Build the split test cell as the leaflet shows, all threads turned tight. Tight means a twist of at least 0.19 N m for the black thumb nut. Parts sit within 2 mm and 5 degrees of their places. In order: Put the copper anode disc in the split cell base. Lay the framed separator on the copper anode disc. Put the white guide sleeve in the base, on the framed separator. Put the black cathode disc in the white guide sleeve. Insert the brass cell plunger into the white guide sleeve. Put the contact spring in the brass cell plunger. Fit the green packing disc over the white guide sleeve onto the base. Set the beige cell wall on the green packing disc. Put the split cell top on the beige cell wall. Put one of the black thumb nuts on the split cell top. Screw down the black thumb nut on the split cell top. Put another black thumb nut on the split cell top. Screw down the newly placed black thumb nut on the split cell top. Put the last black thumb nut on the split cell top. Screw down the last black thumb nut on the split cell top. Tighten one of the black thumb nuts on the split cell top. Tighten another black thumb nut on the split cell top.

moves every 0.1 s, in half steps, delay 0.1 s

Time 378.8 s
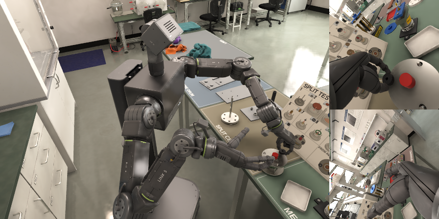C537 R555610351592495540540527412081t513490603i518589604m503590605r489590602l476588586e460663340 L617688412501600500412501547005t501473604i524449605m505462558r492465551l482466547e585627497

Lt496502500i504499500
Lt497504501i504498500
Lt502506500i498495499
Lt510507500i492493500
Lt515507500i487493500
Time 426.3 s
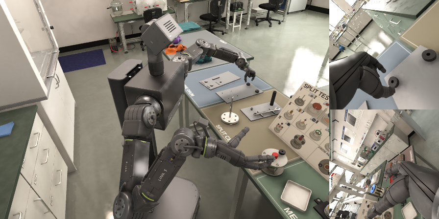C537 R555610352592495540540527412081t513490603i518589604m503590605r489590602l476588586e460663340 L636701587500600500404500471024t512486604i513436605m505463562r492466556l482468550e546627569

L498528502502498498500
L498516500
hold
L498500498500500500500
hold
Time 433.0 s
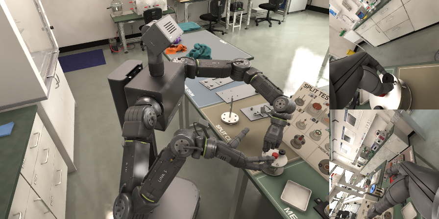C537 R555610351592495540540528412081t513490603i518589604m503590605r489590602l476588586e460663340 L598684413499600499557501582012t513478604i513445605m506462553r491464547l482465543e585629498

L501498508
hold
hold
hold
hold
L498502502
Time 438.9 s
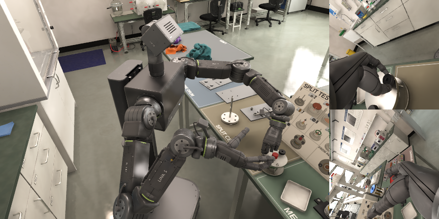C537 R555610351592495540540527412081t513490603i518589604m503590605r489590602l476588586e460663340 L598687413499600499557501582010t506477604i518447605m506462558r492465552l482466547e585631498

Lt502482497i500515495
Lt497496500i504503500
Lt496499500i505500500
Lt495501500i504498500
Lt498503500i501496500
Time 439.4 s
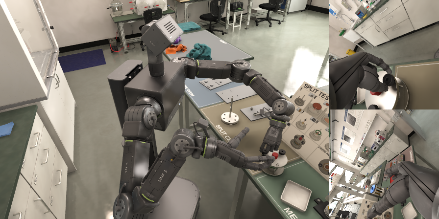C537 R555610351592495540540527412081t513490603i518589604m503590605r489590602l476588586e460663340 L598687413499600499557501582006t499474605i527449606m506462558r492465552l482466547e585631498

Lt505506500i495494500
Lt512507500i488493500
Lt515506500i486495500
Lt511502499i490499500
Lt506494499i497507499
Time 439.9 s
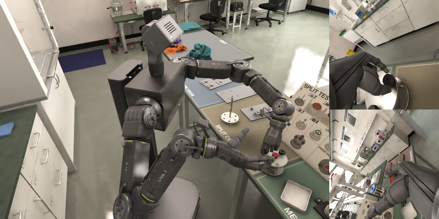C537 R555610351592495540540527412081t513490603i518589604m503590605r489590602l476588586e460663340 L598687413499600499557501582017t511481605i514441606m506462558r492465552l482466547e585631498

Lt502487497i501514497
Lt501484496i502516496
Lt498486496
Lt497486497i502514496
Lt497485497i503514496
Lt497484496i504514495
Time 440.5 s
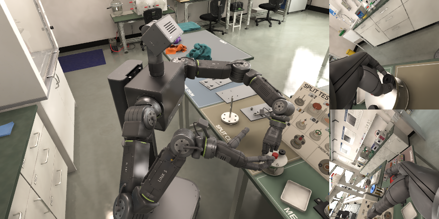C537 R555610351592495540540527412081t513490603i518589604m503590605r489590602l476588586e460663340 L598687413499600499557501582012t511478604i513445605m506462558r492465552l482466547e585631498

Lt498483496i505515495
Lt498482496
Lt500482497i502515495
Lt501482497i499516495
hold
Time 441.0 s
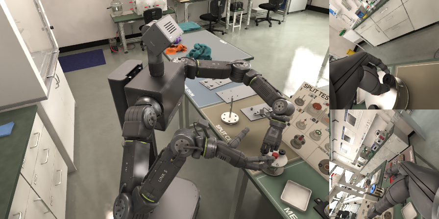C537 R555610351592495540540527412081t513490603i518589604m503590605r489590602l476588586e460663340 L598687413499600499557501582008t503475605i522448605m506462558r492465552l482466547e585631498

Lt496498500i503501500
Lt495501500i504498500
Lt496502500i503497500
Lt502504500i498494500
Lt509507500i491493500
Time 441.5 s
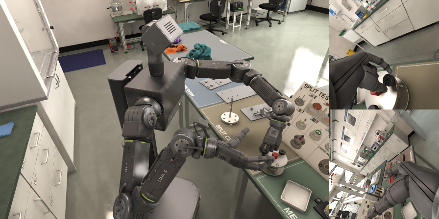C537 R555610351592495540540528412081t513490603i518589604m503590605r489590602l476588586e460663340 L598687413499600499557501582008t497475605i527448605m506462558r492465552l482466547e585631498

Lt515507500i486493500
Lt513503499i488497500
Lt508497499i494503500
Lt503489498i499511498
Lt501485497i502516497
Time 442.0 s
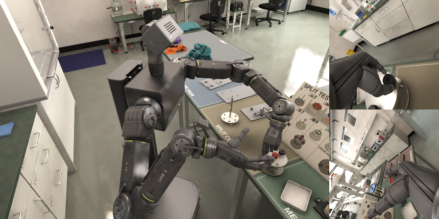C537 R555610351592495540540527412081t513490603i518589604m503590605r489590602l476588586e460663340 L598687413499600499557501582015t513480604i512443605m506462558r492465552l482466547e585631498

Lt498486497i503514496
Li502514496
Lt498486497i503514496
Lt497485496
Lt497484496i504514495
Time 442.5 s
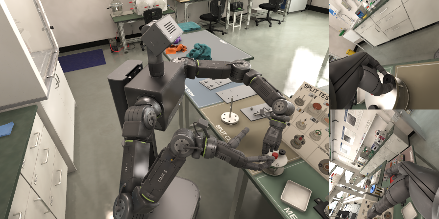C537 R555610351592495540540527412081t513490603i518589604m503590605r489590602l476588586e460663340 L598687413499600499557501582012t511478605i514446605m506462558r492465552l482466547e585631498

Lt498483496i503515495
Lt499482497i502515495
Lt501482497i501515495
Li499515496
Lt497497500i504502500
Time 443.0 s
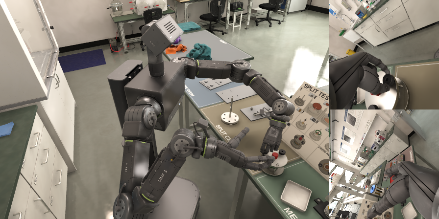C537 R555610351592495540540527412081t513490603i518589604m503590605r489590602l476588586e460663340 L598687413499600499557501582007t502475604i522449605m506462558r492465552l482466547e585631498

Lt495500500i504500500
Lt495501500i505498500
Lt499503500i501496500
Lt506506500i494493500
Lt513507500i487493500
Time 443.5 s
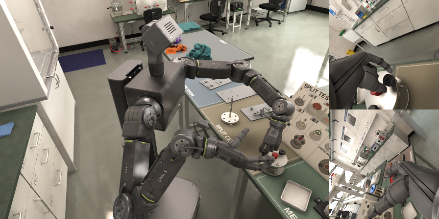C537 R555610351592495540540528412081t513490603i518589604m503590605r489590602l476588586e460663340 L598687413499600499557501582009t498476605i527446606m506462558r492465552l482466547e585631498

Lt515506500i486495500
Lt511500499i492501499
Lt505492498i497508498
Lt501485497i501515497
Lt501484497i502515497
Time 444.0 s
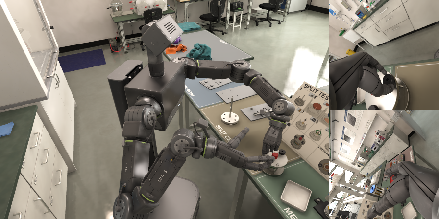C537 R555610351592495540540527412081t513490603i518589604m503590605r489590602l476588586e460663340 L598687413499600499557501582013t514479604i513444605m506462558r492465552l482466547e585631498

Lt497486497
Li503514496
Lt496485496
Lt497484496i504515495
Lt498483496i504515495
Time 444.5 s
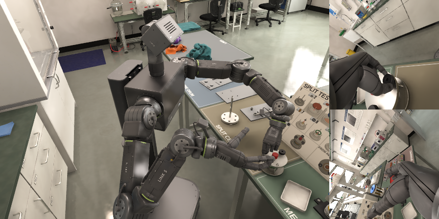C537 R555610351592495540540527412081t513490603i518589604m503590605r489590602l476588586e460663340 L598687413499600499557501582012t510478604i514445605m506462558r492465552l482466547e585631498

Lt498482497i503515495
Lt500482497i501516495
Lt502482497
hold
Lt496499500i503500500
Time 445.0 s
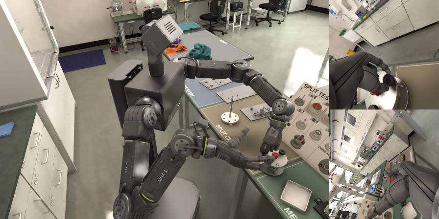C537 R555610352592495540540527412081t513490603i518589604m503590605r489590602l476588586e460663340 L598687413499600499557501582005t501473604i524450605m506462558r492465552l482466547e585631498

Lt495502500i505498500
Lt497503500i503496500
Lt503506500i497494500
Lt511507500i490492500
Lt515506500i486494500
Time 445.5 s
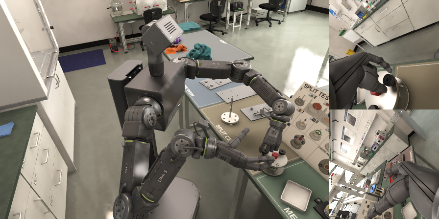C537 R555610351592495540540528412081t513490603i518589604m503590605r489590602l476588586e460663340 L598687413499600499557501582011t499477605i525445605m506462558r492465552l482466547e585631498

Lt513502499i489498500
Lt507496499i495505500
Lt503488498i500513498
Lt501484497i502516497
Lt497485497i502514496
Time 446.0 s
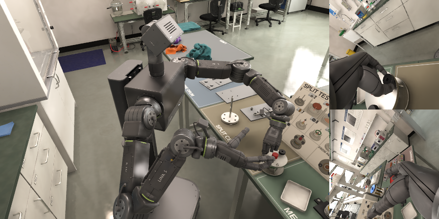C537 R555610351592495540540527412081t513490603i518589604m503590605r489590602l476588586e460663340 L598687413499600499557501582012t514478604i513445605m506462558r492465552l482466547e585631498

Li502514496
Lt497485496i503514495
Lt498484496i504515495
Lt498483496i504515495
Lt498482496i503515495
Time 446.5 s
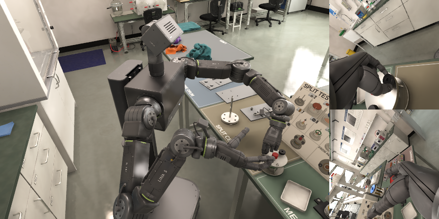C537 R555610351592495540540527412081t513490603i518589604m503590605r489590602l476588586e460663340 L598687413499600499557501582011t508478605i517446605m506462558r492465552l482466547e585631498

Lt499482497i501516495
Lt501482497i500516495
Lt502482497
Lt496497500i503501500
Lt495500500i503498500
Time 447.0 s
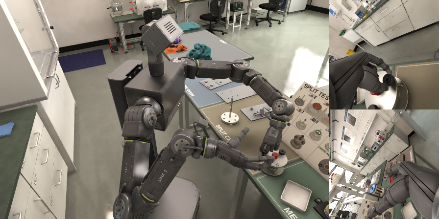C537 R555610351592495540540527412081t513490603i518589604m503590605r489590602l476588586e460663340 L598687413499600499557501582004t500473605i525450605m506462558r492465552l482466547e585631498

Lt496502500i503497500
Lt501504500i499495500
Lt508507500i492493500
Lt514508500i487493500
Lt514506499i487495500
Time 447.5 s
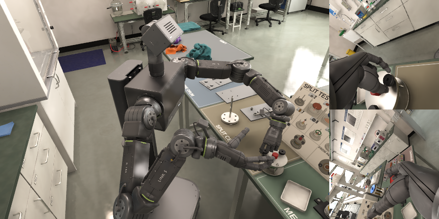C537 R555610351592495540540527412081t513490603i518589604m503590605r489590602l476588586e460663340 L598687413499600499557501582015t505480605i520442605m506462558r492465552l482466547e585631498

Lt509499499i493502500
Lt504490498i498510498
Lt502484497i502516497
Lt498485497i502515497
hold
Lt497486496i502514495
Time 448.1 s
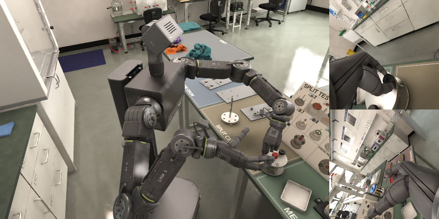C537 R555610351592495540540527412081t513490603i518589604m503590605r489590602l476588586e460663340 L598687413499600499557501582012t512478605i513445606m506462558r492465552l482466547e585631498

Lt498485496i504514495
Lt497484496i504514495
Lt498483496i504515495
Lt499482497
Lt500482497i501515495
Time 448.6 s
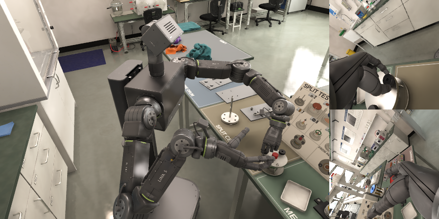C537 R555610351592495540540527412081t513490603i518589604m503590605r489590602l476588586e460663340 L598687413499600499557501582010t506477604i520447605m506462558r492465552l482466547e585631498

Lt501482497i499516495
Lt496496500i504503500
Lt496499500i504500500
Lt495501500i504498500
Lt498502500i501496500
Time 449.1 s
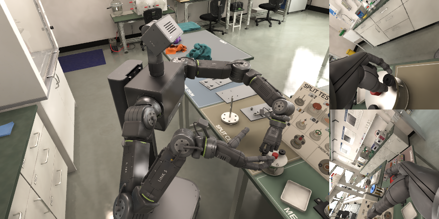C537 R555610351592495540540528412081t513490603i518589604m503590605r489590602l476588586e460663340 L598687413499600499557501582006t498475605i527449605m506462558r492465552l482466547e585631498

Lt505506500i495493500
Lt512507500i488493500
Lt515506499i486495500
Lt511501499i490499500
Lt506494499i496506499
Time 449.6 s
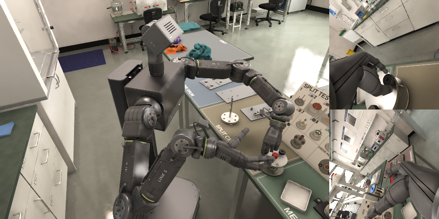C537 R555610351592495540540527412081t513490603i518589604m503590605r489590602l476588586e460663340 L598687413499600499557501582017t512481604i513441605m506462558r492465552l482466547e585631498

Lt502487498i501514498
Lt501484497i502516497
Lt497486496i502514496
L498500502
Lt497485496i503514495
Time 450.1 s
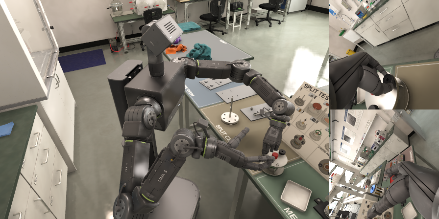C537 R555610351592495540540527412081t513490603i518589604m503590605r489590602l476588586e460663340 L598687413499600499557501582012t512478604i513446605m506462558r492465552l482466547e585631498

Lt497484496i504514495
Li504514495
Lt498482497i504515496
Lt499482497
Lt501481497i501515495
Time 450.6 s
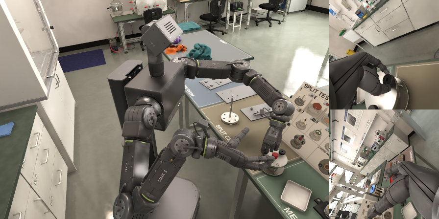C537 R555610351592495540540527412081t513490603i518589604m503590605r489590602l476588586e460663340 L598687413499600499557501582008t504476605i521448606m506462558r492465552l482466547e585631498

Lt503482497i498515495
Lt496498500i503501500
Lt495501500i504498500
Lt497502500i503496500
Lt502505500i498494500
